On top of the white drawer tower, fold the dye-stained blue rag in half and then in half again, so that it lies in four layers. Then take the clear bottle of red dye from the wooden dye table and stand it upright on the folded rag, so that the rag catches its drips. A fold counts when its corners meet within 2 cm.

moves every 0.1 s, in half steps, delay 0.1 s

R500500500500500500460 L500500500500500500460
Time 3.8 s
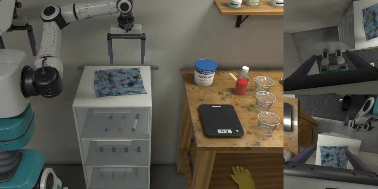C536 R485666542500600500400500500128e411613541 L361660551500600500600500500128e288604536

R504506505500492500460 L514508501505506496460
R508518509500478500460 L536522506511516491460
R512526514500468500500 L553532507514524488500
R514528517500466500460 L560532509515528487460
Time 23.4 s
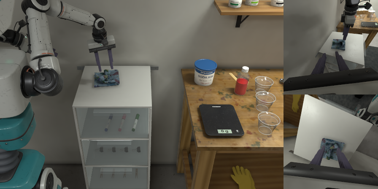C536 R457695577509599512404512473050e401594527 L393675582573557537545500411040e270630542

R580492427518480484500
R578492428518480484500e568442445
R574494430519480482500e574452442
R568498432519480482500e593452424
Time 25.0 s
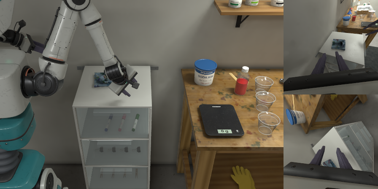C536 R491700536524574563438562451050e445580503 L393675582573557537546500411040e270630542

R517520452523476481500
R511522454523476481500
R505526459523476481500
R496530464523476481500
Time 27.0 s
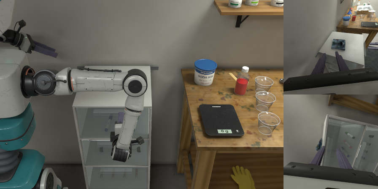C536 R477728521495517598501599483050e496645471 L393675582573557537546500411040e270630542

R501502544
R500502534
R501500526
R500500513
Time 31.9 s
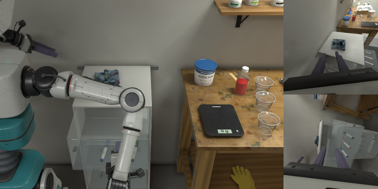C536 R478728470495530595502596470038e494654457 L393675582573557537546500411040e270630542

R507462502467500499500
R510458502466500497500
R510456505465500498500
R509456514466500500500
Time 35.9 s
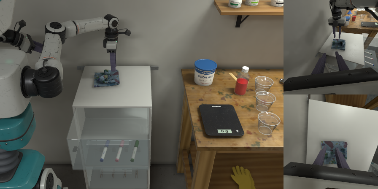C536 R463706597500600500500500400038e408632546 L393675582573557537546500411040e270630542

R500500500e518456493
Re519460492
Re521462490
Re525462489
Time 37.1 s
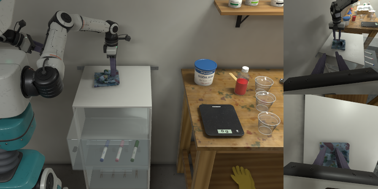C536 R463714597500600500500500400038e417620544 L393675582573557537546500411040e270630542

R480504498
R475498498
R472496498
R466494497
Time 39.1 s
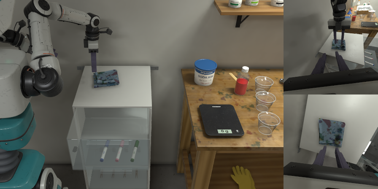C536 R438700586495600499517500402038e400602533 L393675582573557537545500411040e270630542

hold
R523494475502490499500
R545490448502480499500
R559486434502474499500
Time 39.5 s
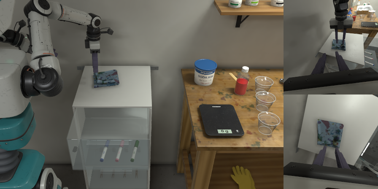C536 R442699582496600499523500403038e400601532 L393675582573557537545500411040e270630542

R564484427500470497500
R569484423502466496500e537456469
R568484422502466496500e543456467
R566486420500466497500e543460467
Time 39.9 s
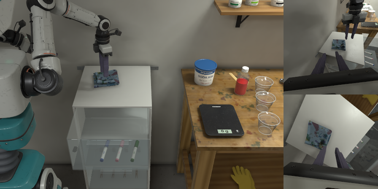C536 R456696566498600500545501410038e406592526 L393675582573557537545500411040e270630542

R562490419500466497500
R550500416500466497500e526476475
R537510414500466497500
R526520413499464498500
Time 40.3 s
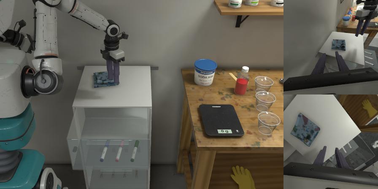C536 R468695548499600501566501425038e415584519 L393675582573557537545500411040e270630542

R517530412499464498500
R510534410499464498500
R505536410499464498500
R505536410499464498500
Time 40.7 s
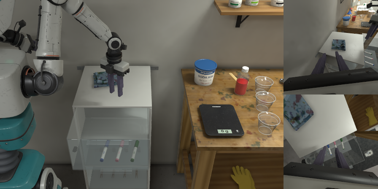C536 R472703526500600501586500448038e427577508 L393675582573557537545500411040e270630542

R506538411497466500500
R506548414497466500500
R505560420500468500500
R504574436500474500500
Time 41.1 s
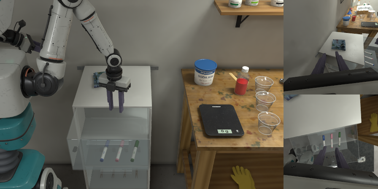C536 R473711510500600500595500469038e439576501 L393675582573557537545500411040e270630542

R501588455499480498500
R501598473497488500500
R501600486499494498500
R502602493499496498500
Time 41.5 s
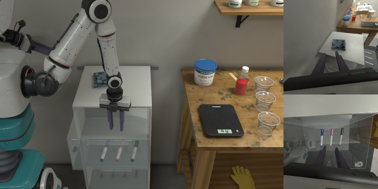C536 R473731501499600500598501482038e463587497 L393675582573557537546500411040e270630542

R500602497
R500594497500498500500
R500584497
R500568500
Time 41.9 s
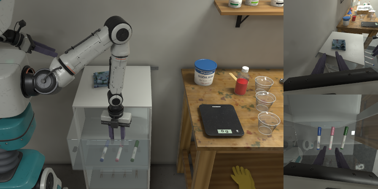C536 R473755500500600499599500484038e482613501 L393675582573557537546500411040e270630542

R500548500
R500524500
R500508500
hold
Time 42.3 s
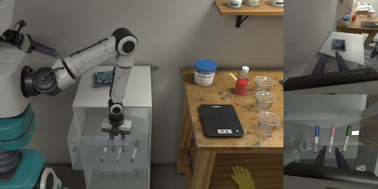C536 R473762500500600499599500484038e485620502 L393675582573557537546500411040e270630542

hold
R500510500
R501522502502500499500e516528481
R504528502e533536443
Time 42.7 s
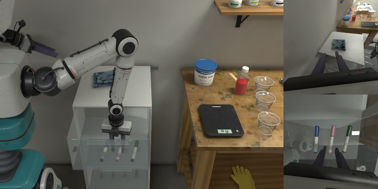C536 R473763500500600500599500484038e485621501 L393675582573557537546500411040e270630542

R499532498e537544426
R496534495e531548432
R499532498e522548445
R500526500500498500500e515538456
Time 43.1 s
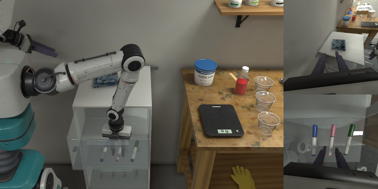C536 R473770500500600500599500484038e492630489 L393675582573557537545500411040e270630542

R499516498e508522475
Re502510490
hold
hold
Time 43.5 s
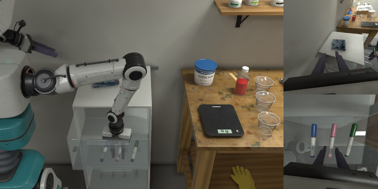C536 R473773500500600500599500485038e494636482 L393675582573557537546500411040e270630542

R500500500500500500492
hold
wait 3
R500500500500500500492
hold
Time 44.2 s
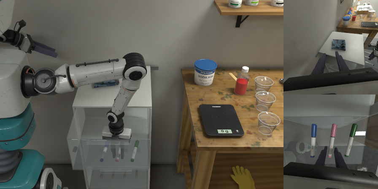C536 R473773500500600500599500485022e494636482 L393675582573557537546500411040e270630542

R500500500500500500492
hold
R500500500500500500493
hold
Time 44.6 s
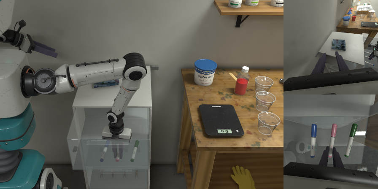C536 R473773500500600500599500484016e494636482 L393675582573557537546500411040e270630542

hold
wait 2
R500472500e493466514
R500440500e482430528
R501416502e470402536
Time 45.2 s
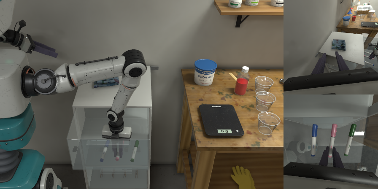C536 R473769500500600501599500485016e494633483 L393675582573557537546500411040e270630542

R500404500e456388535
R500398500498500501500e442384533
R499398498e424384538
R502398499
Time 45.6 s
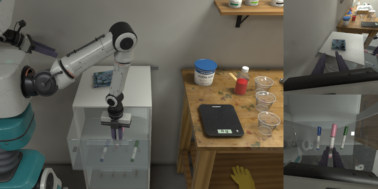C536 R473748500500600500599500484016e485610490 L393675582573557537546500411040e270630542

R503400500
R506400500
R507400502
R508400506e360452558
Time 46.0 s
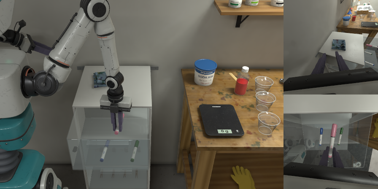C536 R475723500500600500599500484016e453583503 L393675582573557537546500411040e270630542

R514408517500502500500e375474551
R527438545500504500500e416502550
R539472571498506501500
R541494583498508501500
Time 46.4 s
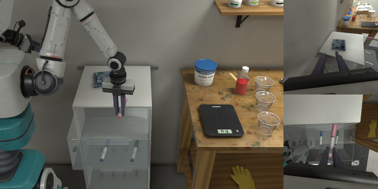C536 R479709506501600500598499482016e435580511 L392675582573557537546500411040e270630542

R540504581500508500500
R535510572502508499500
R531514565503506500500
R524520553503504500500
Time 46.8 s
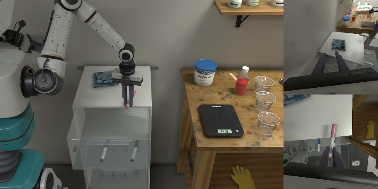C536 R487710523500600499597500476016e433589522 L393675582573557537546500411040e270630542

R515528542
R509532529502502499500
R504532517
R502526509
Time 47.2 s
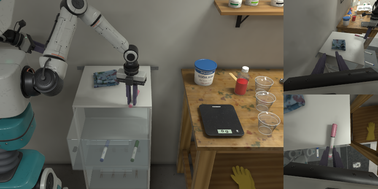C536 R490717532500600500596500474016e437596528 L393675582573557537546500411040e270630542

R501520504
R500512503
hold
hold
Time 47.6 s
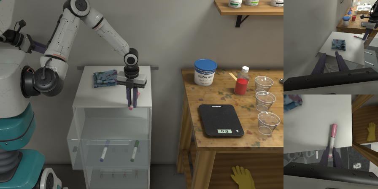C536 R490720532500600500597500474016e439598529 L393675582573557537546500411040e270630542

R500500497500516500500
R500500494500528500500
R499500496500520500500
hold
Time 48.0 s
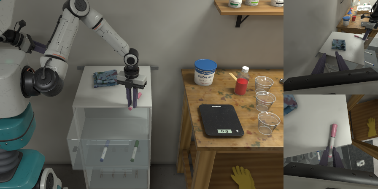C536 R490720532500600500593500462016e438598529 L393675582573557537546500411040e270630542

hold
R500502500500500500520
hold
hold
hold
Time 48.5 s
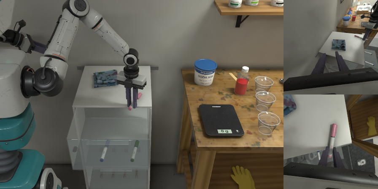C536 R490720532500600500592500461030e438598530 L393675582573557537546500411040e270630542

hold
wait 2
Re517484480
Re536470462
R502498499e542468454
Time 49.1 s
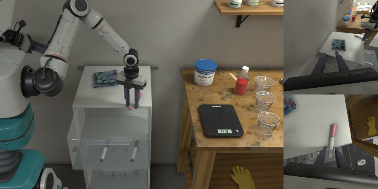C536 R490720532500600500592500461036e439597528 L393675582573557537545500411040e270630542

Re542474454
Re539480456
R498500501e536484459
Re536488459
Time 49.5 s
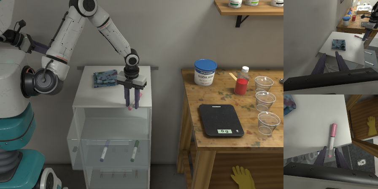C536 R490720532500600500592500461036e450591516 L393675582573557537545500411040e270630542

Re535492460
Re533494462
Re531496463
Re531498463
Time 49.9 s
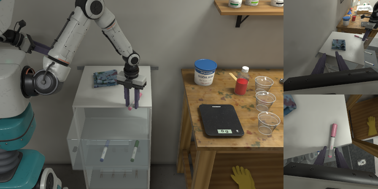C536 R490720532500600500592500461036e456589510 L393675582573557537545500411040e270630542

R500500497507500496500
R500502497518500493500
R499502496527500488500
R499500496531500487500
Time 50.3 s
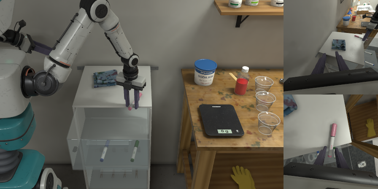C536 R490720531503600507592500461036e461588501 L393675582573557537545500411040e270630542

R498500494531500487500
R501500492530500485500
R504500492527502485500e519504460
R502498499524500488500e501502504
